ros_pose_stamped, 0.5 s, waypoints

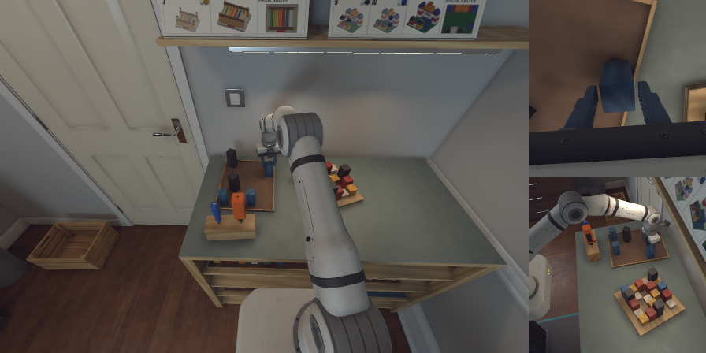R 734 140 83, 0 0 -100, 24 -97 0, 47. Base. Camera 4 151 755, 69 1 -72, 1 -100 0
pose: {position: {x: 0.7342, y: 0.1395, z: 0.0833}, orientation: {x: 0.993, y: 0.120, z: -0.001, w: 0.002}}
gripper: {position: 0.0471}
base: {forward: 0.0000, left: 0.0000, turn_left: 0.000}

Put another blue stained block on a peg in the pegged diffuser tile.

pose: {position: {x: 0.7340, y: 0.1395, z: 0.0832}, orientation: {x: 0.993, y: 0.120, z: 0.000, w: 0.002}}
gripper: {position: 0.0281}
base: {forward: 0.0001, left: 0.0000, turn_left: 0.000}
